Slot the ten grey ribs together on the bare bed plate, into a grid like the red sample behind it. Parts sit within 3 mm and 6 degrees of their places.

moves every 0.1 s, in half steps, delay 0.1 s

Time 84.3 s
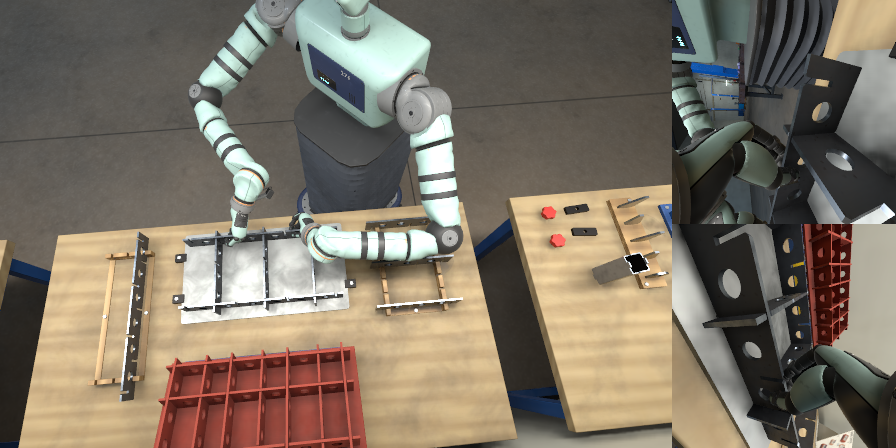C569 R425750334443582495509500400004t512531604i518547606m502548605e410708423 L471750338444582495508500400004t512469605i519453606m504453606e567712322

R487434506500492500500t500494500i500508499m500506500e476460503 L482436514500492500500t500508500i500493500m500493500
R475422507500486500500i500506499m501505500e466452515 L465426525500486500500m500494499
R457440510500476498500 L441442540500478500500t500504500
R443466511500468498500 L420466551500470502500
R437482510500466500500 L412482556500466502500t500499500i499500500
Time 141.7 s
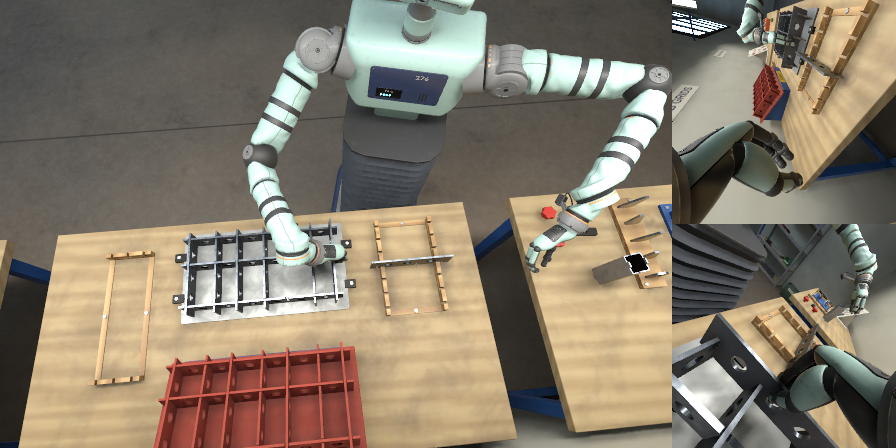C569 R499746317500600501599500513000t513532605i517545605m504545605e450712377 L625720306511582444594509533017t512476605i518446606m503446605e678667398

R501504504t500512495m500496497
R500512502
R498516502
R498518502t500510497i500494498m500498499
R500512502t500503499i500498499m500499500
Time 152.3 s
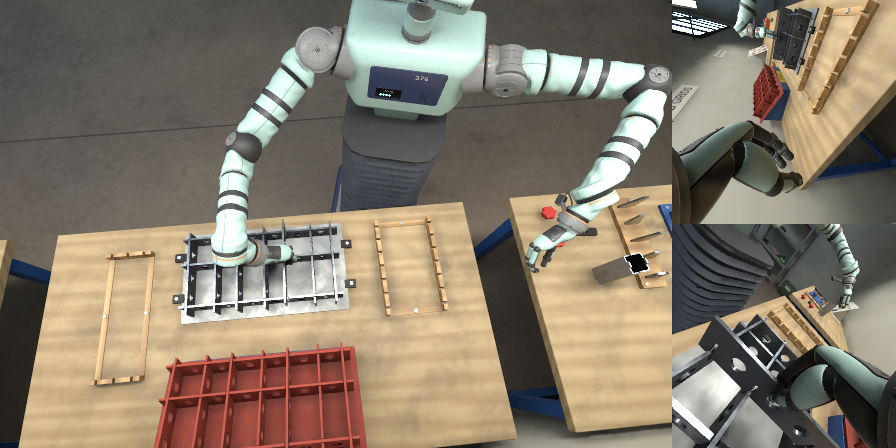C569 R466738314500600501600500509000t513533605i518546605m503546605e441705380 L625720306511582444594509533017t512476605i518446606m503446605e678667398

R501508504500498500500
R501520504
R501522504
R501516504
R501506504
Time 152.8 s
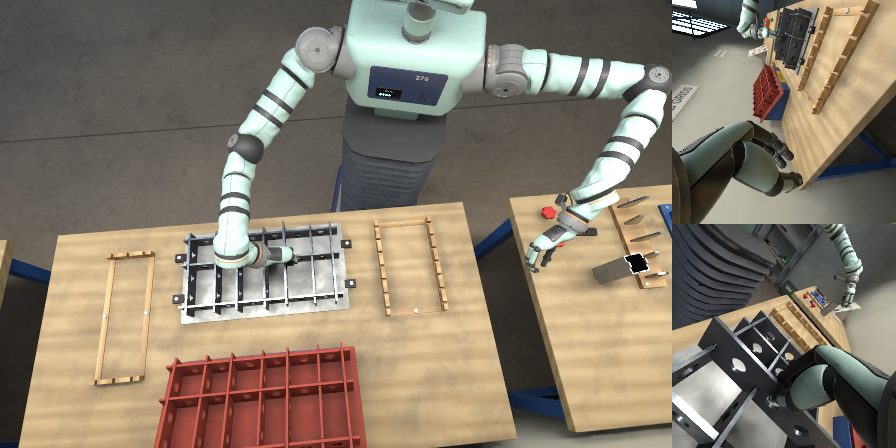C569 R466743314500600501600500510000t513533605i518546605m503546605e442707380 L625720306511582444594509533017t512476605i518446606m503446605e678667398

R501498504
hold
hold
R500506502
R500516502
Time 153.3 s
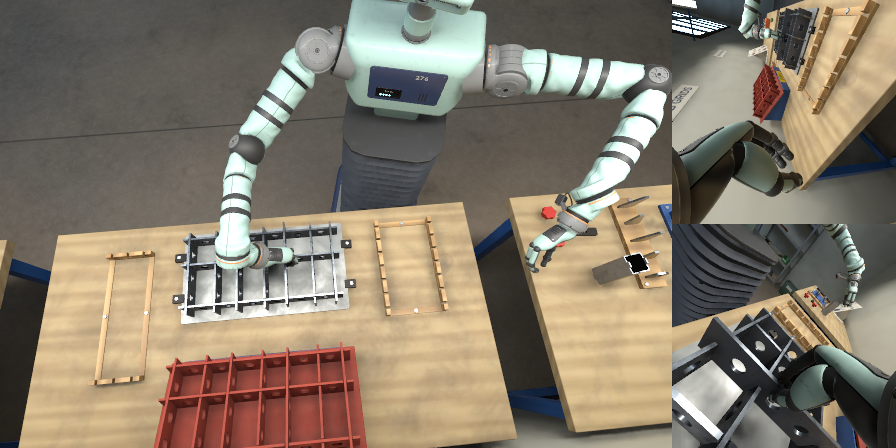C569 R466745314500600501600500510000t513533605i518546605m503546605e442708381 L625720306512582444594509533017t512476605i518446606m503446605e678667398

R501520504
R501520504t502511497i499494498m500496498
R502512502t501504499i500498499m500499499
Rt500499500i500501500m500501500
Ri500502500m500502500
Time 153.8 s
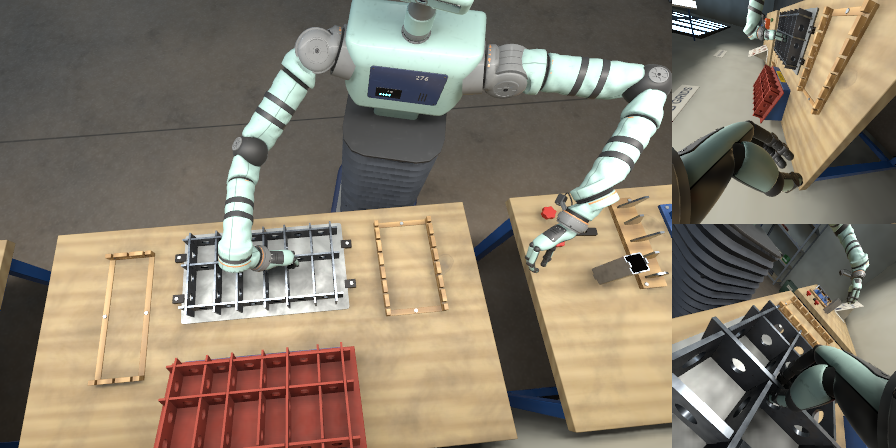C569 R466750314500600501600500510001t513531605i518545605m503546605e444710381 L625720306511582444594509533017t512476605i518446606m503446605e678667398

R500494502t500499499i500502500m500503500
R498480502t500499499i500503500m500503500
R499462504498498500500t500495499i500506500m500506500
R502438512494498501500t500494500i500507500m500506500
R503422524490500501500i500505500
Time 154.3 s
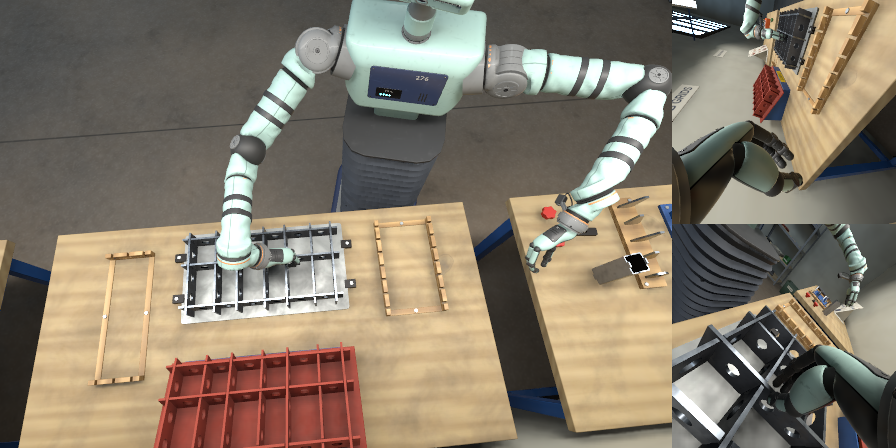C569 R466744314500600499599500511010t513528604i518550605m503551605e443709381 L625720306511582444594509533017t512476605i518446606m503446605e678667398

R505422540482500502500t500498500
R507430554474500503500t500498500i500502500m500502500
R508444561470500504500t500493500i500507500m500507500
R508458563470500504500t500488500i500513500m500512500e466522565
R510466559472500504500t500488500i500512500m500512500e475524560
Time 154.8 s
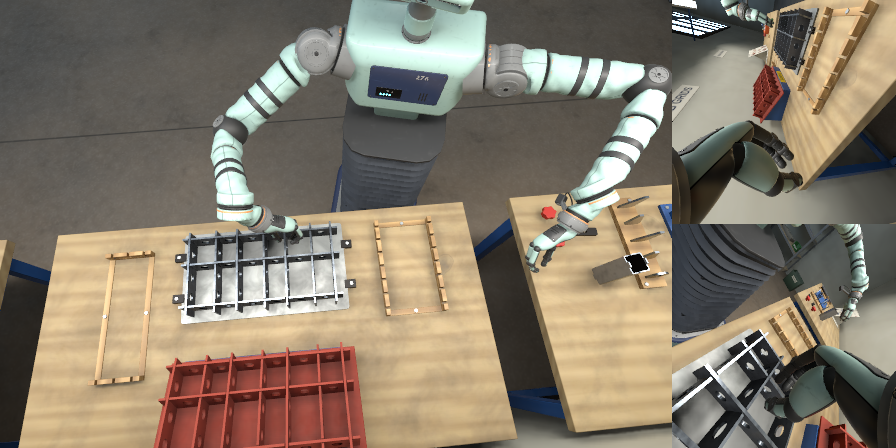C569 R468726326495597477599507510024t513521605i518557605m503558605e430707394 L625720306511582444594510533017t512476605i518446606m503446605e678667398

R509470553474500503500i500508500e481518553
R507478541480500503500
R504486528488498502500
R500492514
hold
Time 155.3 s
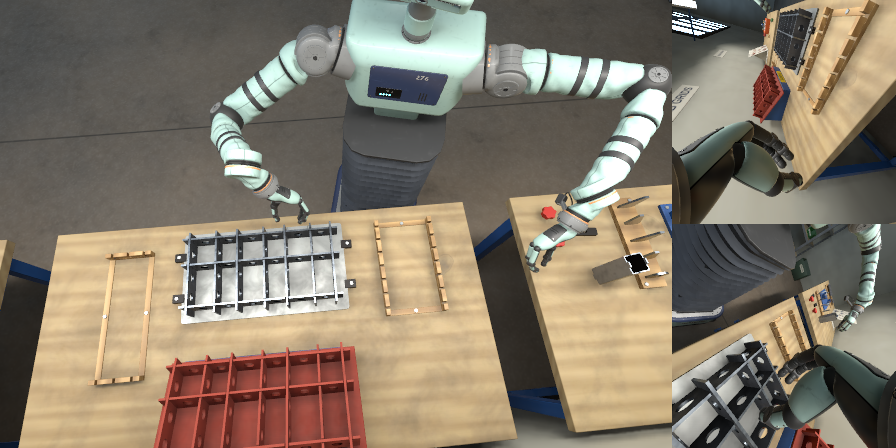C569 R470720337492591459599512508044t513511604i518568605m503568605e425712407 L625720306511582444594510533017t512476605i518446606m503446605e678667398

R500498502500500500500
hold
hold
hold
hold
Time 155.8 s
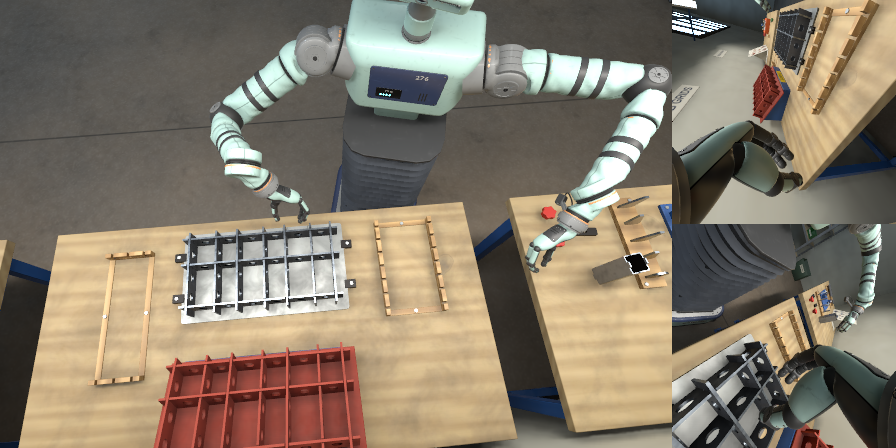C569 R470720337492591459599512508044t513511604i518568605m503568605e425712408 L625720306511582444594509533017t512476605i518446606m503446605e678667397

hold
hold
hold
hold
hold
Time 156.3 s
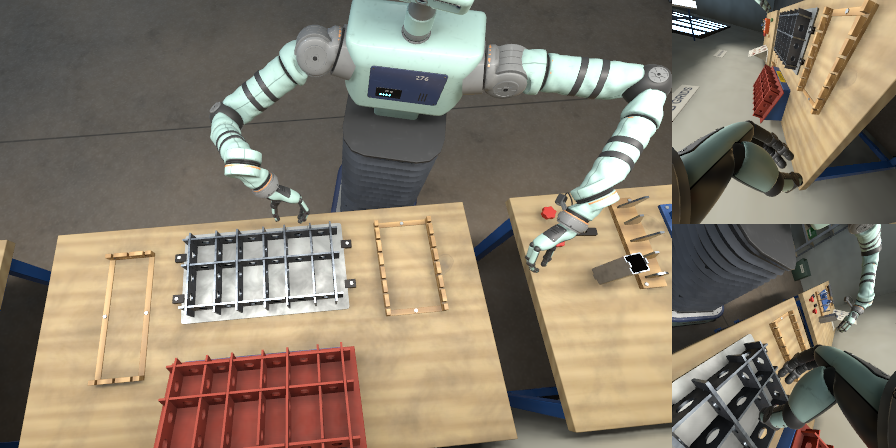C569 R470720337493591459599512508044t513511604i518568605m503568605e425712408 L625720306511582444594509533017t512476605i518446606m503446605e678667398

done
